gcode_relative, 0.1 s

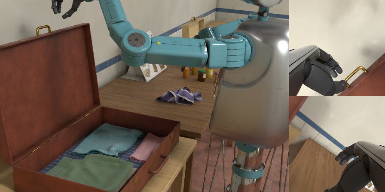R 521 -234 304, 25 0 -97, 97 0 25, 80, tips 15 -1 124, 21 94 126, 4 94 125. L 666 375 585, 49 10 -86, -85 -16 -50, 18, tips 16 -32 123, 21 -65 124, 4 -66 125. Base. Camera -508 1485 830, 54 -77 -33, -81 -59 6

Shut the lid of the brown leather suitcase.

T2 G91 G1 X10.3 Y0.3 Z-2.1 A-0.3 B0.2 C0.7 S24.1
T2 M100 (thumb) -1.0 5.5 1.4
T2 M100 (index) -0.3 -1.9 1.1
T2 M100 (middle) 0.0 -1.0 1.3
